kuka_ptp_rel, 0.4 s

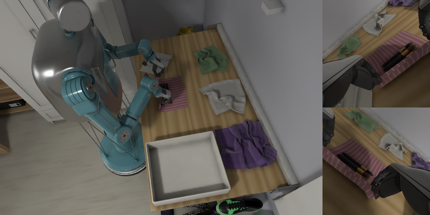R joints 14 12 -42 112 5 -93 50, 353 -60 855, -29 12 -95, 95 -4 -30, 0, tips 14 45 122, 21 54 125, 4 54 124. L joints 5 12 -22 115 9 -91 26, 363 143 853, -30 -9 -95, -95 4 29, 0, tips 17 -45 122, 17 -58 125, 5 -51 123. Torso joints 389. Base. Camera 328 -798 1915, 1 55 -84, 98 -18 -11

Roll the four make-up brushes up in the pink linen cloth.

R: PTP_REL {A1 5.99, A2 0.24, A3 -0.31, A4 -8.07, A5 7.65, A6 0.59, A7 0.04}
L: PTP_REL {A1 7.52, A2 0.32, A3 -2.23, A4 -9.18, A5 4.57, A6 -1.94, A7 1.27}
